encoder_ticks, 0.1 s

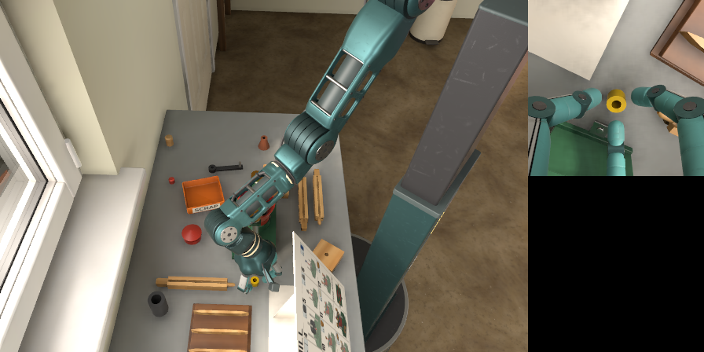R joints -77 28 42 26 -101 39, 114 374 30, 0 0 -100, 81 59 0, 36, tips 0 -26 152, 23 13 153, -23 13 152. Torso joints 793. Base. Camera -189 758 1042, 38 -50 -78, -78 -63 3
1167,2366,2527,2341,898,2491,36,0,-26,152,23,13,153,-23,13,152,793,0,0,2048

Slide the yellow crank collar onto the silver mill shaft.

1166,2403,2424,2334,956,2458,36,0,-27,152,23,14,153,-22,13,152,793,0,0,2048
